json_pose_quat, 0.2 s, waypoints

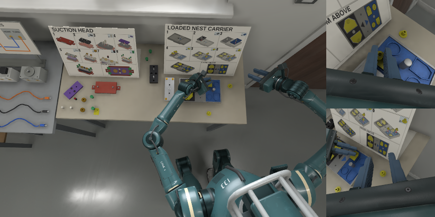R 566 -231 215, 69 40 -61, 51 -86 0, 30. L 616 -59 73, 25 -79 -56, -96 -29 -1, 12. Base. Camera 291 276 1095, 21 -4 -98, -20 -98 0
{"right": {"position": [0.566, -0.231, 0.215], "rotation": [0.115, -0.865, -0.235, -0.428], "gripper": 0.030}, "left": {"position": [0.616, -0.059, 0.073], "rotation": [0.273, 0.710, -0.528, 0.379], "gripper": 0.012}, "base": [0.000, 0.000, 0.000]}

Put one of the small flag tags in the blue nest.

{"left": {"position": [0.615, -0.059, 0.069], "rotation": [0.273, 0.709, -0.529, 0.379], "gripper": 0.000}}
